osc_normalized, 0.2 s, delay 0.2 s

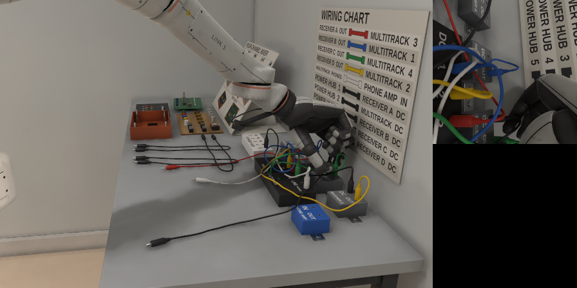R 662 629 54, 57 -28 -77, 48 88 3, 5, tips 25 47 154, 25 86 157, 9 62 108, -14 57 94, -31 55 85. Base. Camera 570 -259 422, -20 92 -34, 98 21 0

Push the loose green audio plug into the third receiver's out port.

[0.000, 0.000, 0.000, 0.000, 0.000, 0.000, 1.00, 0.002, 0.025, -0.001, 0.002, -0.029, 0.002, 0.000, 0.000, 0.000, 0.000, 0.000, 0.000, 0.000, 0.000, 0.000, 0.000, 0.000, 0.000]
